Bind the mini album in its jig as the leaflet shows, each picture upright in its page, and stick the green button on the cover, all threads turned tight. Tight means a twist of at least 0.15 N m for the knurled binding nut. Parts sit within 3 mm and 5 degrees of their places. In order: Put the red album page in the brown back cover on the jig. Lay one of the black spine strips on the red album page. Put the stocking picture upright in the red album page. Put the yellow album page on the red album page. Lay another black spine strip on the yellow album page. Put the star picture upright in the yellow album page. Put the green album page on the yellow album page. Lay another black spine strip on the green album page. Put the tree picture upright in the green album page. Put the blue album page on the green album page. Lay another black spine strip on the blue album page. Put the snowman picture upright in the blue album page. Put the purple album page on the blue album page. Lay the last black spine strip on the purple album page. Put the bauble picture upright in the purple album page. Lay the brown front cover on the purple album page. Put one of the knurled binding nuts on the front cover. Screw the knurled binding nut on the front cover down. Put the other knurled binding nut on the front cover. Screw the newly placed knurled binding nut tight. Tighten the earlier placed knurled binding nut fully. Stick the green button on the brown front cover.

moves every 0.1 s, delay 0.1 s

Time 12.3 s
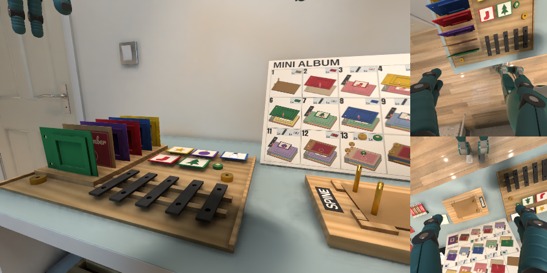C513 R541469301500600500418501557126t500425646i512574647m488574647e585443249 L441472324500600501582501443126t500575645i512426647m488426647e506444301 E533517

hold
hold
hold
hold
hold
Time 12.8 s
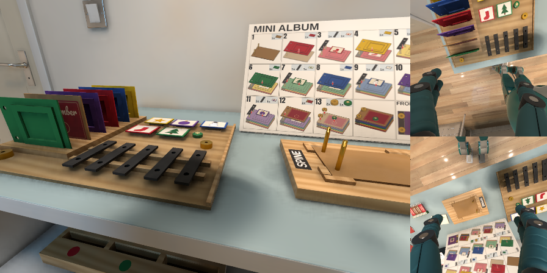C522 R535467304500600500413501550126t500425646i512574647m488574647e584441257 L434470320500600501587501450126t500575645i512426647m488426647e500442302 E530521

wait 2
L499500501
L497500504502499501500
L495501508503499501500
L493501511504499501500e496506507
L490501514506498502500e493510511
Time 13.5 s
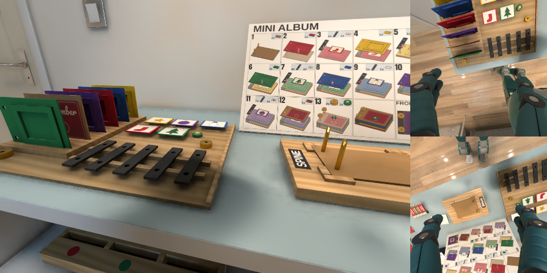C522 R535467304500600500413501550126t500425646i512574647m488574647e583441257 L432470322498600504587503451126t500575645i512426647m488426647e500442303 E530521

L487500518508498503500e492511512
L484500521509498504500e490512513
L481499523510497505500e488513514
L479497525511497506500e486515515
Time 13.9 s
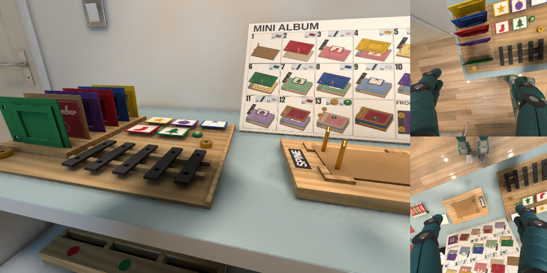C522 R535467304500600500413500550126t500425646i512574647m488574647e583441257 L426470330493599516588514455126t500575645i512426647m488426647e496447308 E530521

L476496527512498507500e484517516
L474493529514498508500e480518517
L472491530515498509500e479520517
L470488530515499510500e476521517
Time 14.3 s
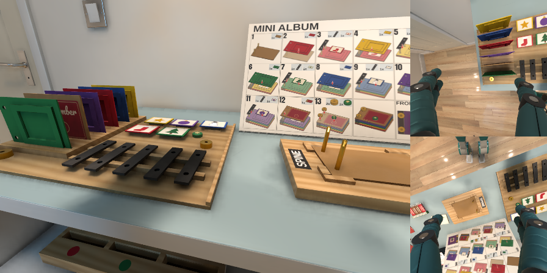C522 R535467304500600500413500550126t500425646i512574647m488574647e584441257 L415467343481592533587531462126t500575645i512426647m488426647e488454315 E530521

L470484530515500511500e473523516
L470481531516501512500e471524515
L472478530516503513500e470525514
L474476530515504514500e467526513
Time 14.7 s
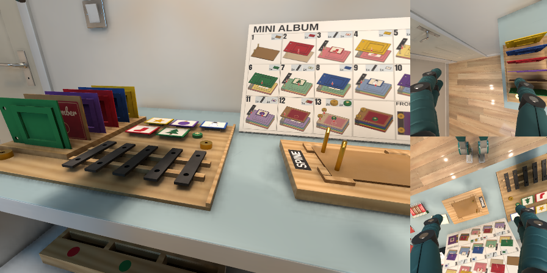C522 R535468304500600500413500550126t500425646i512574647m488574647e584441257 L400458358465576555577557472126t500575645i512426647m488426647e473467324 E530521

L477473529515505515500e465525510
L482471528514507516500e463525508
L488471527513509516500e461525506
L493473527511511517500e460524503
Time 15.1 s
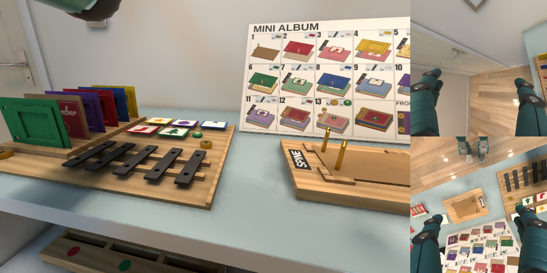C522 R535467304500600500413500550126t500425646i512574647m488574647e584441257 L392446370456556570561576478126t500575645i512426647m488426647e461474327 E530521

L499474527510513517500e459521501
L506477526508515516500e458520498
L512483525505516515500e457518496
L516488523503517515500e457514493
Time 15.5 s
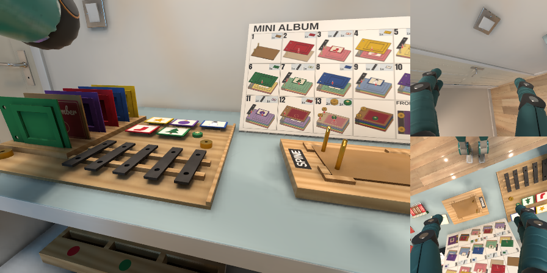C522 R535467304500600500413500550126t500425646i512574647m488574647e584441257 L394435382460537584536591477126t500575645i512426647m488426647e443483328 E530521

L520496522500518514500e457513491
L522502520498518512500e457509489
L522510519496517511500e458507488
L521515516494517510500e459503486
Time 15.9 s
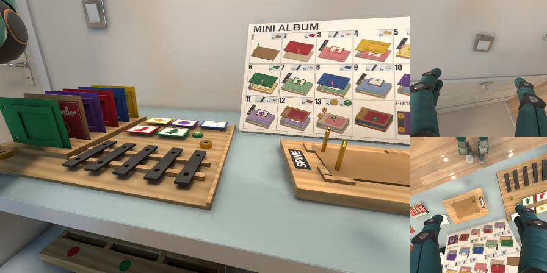C522 R535467304500600500413500550126t500425646i512574647m488574647e584441257 L403435392476532591510595469126t500575645i512426647m488426647e424489324 E530521

L520521513491517508500e461499485
L518525510489515506500e463494484
L515529507488513505500e465492483
L511530504487512503500e467490483
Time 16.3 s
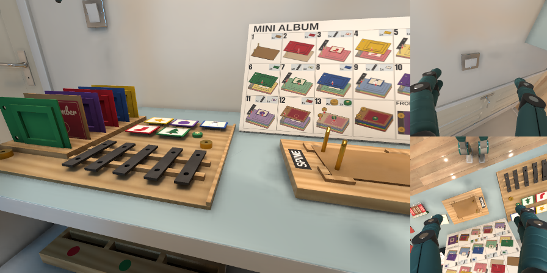C522 R535467304500600500413500550126t500425646i512574647m488574647e584441257 L413447398493546588488588453126t500575645i512426647m488426647e403487316 E530521

L509531501487510502500e471488484
L506532498486508501500e474488484
L503528496486507499500e477484485
L502528495486505499500e481484487
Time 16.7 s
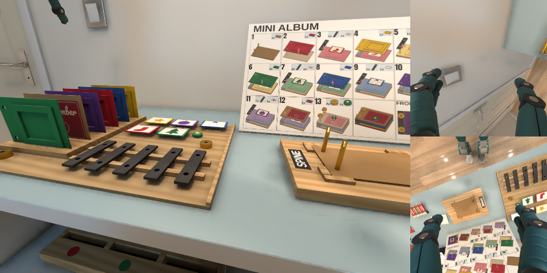C522 R535467304500600500413500550126t500425646i512574647m488574647e584441257 L416462397502564577480576437126t500575645i512426647m488426647e392481309 E530521

L501525493487504499500e484484488
L500522492488503498500e486486488
L499519492490502497500e488484490
L499517493490501498500e491488491
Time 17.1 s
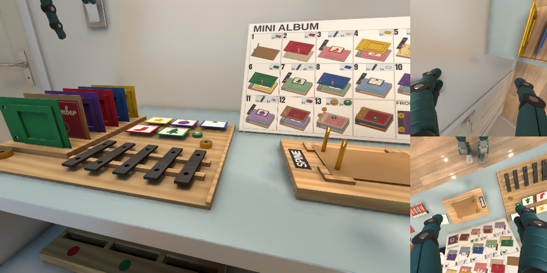C522 R535467304500600500413500550126t500425646i512574647m488574647e583441257 L416472393507577564479564426126t500575645i512426647m488426647e385474304 E530521

L498514493491500498500e494489494
L498511494493500498500e495491495
L499509495494500499500e495491494
L499507496496500499500e497492497
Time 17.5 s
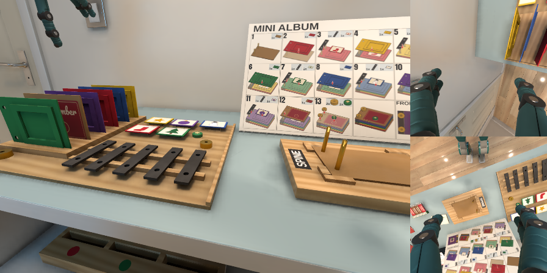C522 R535467304500600500413501550126t500425646i512574647m488574647e583441257 L415478390509583555481555419126t500575645i512426647m488426647e383470302 E530521

L500504497497500499500e498497497
Le500498500
L500501500
hold
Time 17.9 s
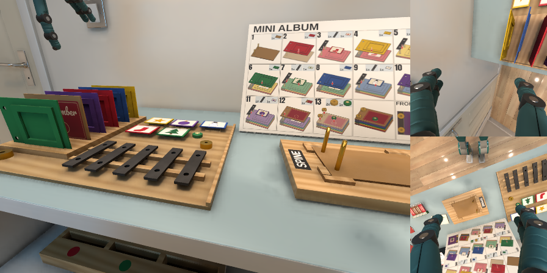C522 R535468304500600500413501550126t500425646i512574647m488574647e584441257 L415479389509585552481553417126t500575645i512426647m488426647e383469301 E530521

hold
hold
L502501499499500500500t500494500i500506500m500506500
L504503497498500500500t500488500i500512500m500512500
L507505494497500501500t500489500i500512500m500512500
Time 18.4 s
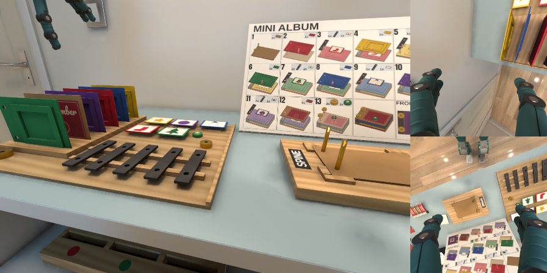C522 R535467304500600500413501550126t500425646i512574647m488574647e583441257 L415479389509585552481553417126t500574646i512428647m488428647e383469301 E530521

L510508491495500501500t500491500i500511500m500511500
L514510488492500501500t500493500i500511500m500511500
L518513485491501502500t500494500i500511500m500511500
L520516482489501502500t500494500i500511500m500511500
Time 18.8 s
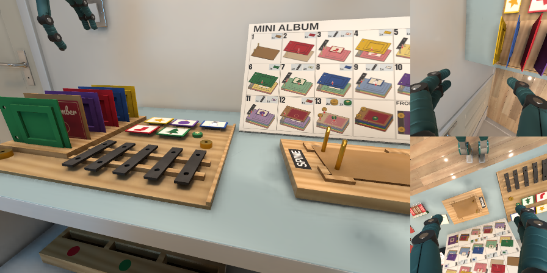C522 R535467304500600500413501550126t500425646i512574647m488574647e583441257 L420483384507590543481544412097t500559646i512445647m488445647e384467302 E530521

L523517481488501502500t500493500i500511500m500511500
L524517481488501502500t500493500i500511500m500511500e507492506
L524518480487501502500t500492500i500511500m500511500e507492506
L524517479487501502500t500491500i500512500m500512500e508495507
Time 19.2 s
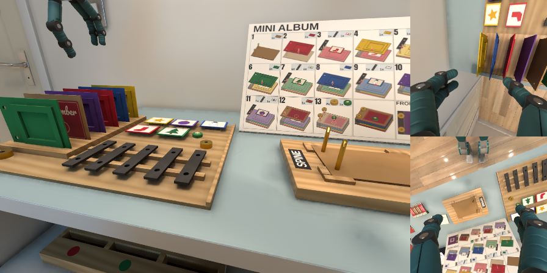C522 R535467304501600500413501550126t500425646i512574647m488574647e583440256 L430491375505596527478528406076t500551646i512458647m488458647e387465305 E530521

L524520480487501502500t500491500i500512500m500512500e510498509
L522514483489501502500t500491500i500512500m500512500e509494507
L519515484490501501500t500491500i500513500m500513500e509499508
L515513487492501501500t500489500i500513500m500513500e508501507
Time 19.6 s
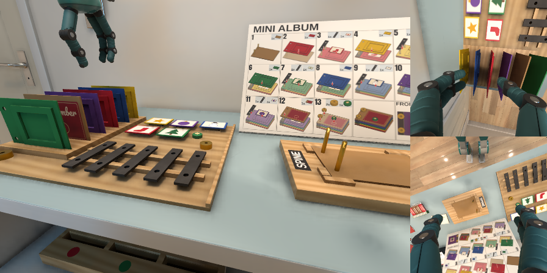C522 R535467304500600500413501550126t500425646i512574647m488574647e583441257 L439499366501600509477509403051t500540646i512472647m488472647e392464309 E530521

L511510490494501501500t500488500i500506500m500506500e506500505
L508504493496500500500t500487499i500505499m500505499e504498503
L505506495497500500500t500486499e503501503
Lt500492498i500508498m500508498e501499501
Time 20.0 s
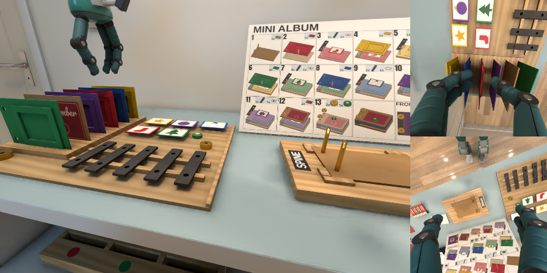C522 R535468304500600500413501550126t500425646i512574647m488574647e583441256 L444503362500600501476501403030t500528646i512481647m488481647e393464310 E530521

L501500500t500497500i500501500m500501500
L500499500500500500500t500495498i500503499m500503499
Lt500485495i500509497m500509497
Lt500499500i500500501m500500501
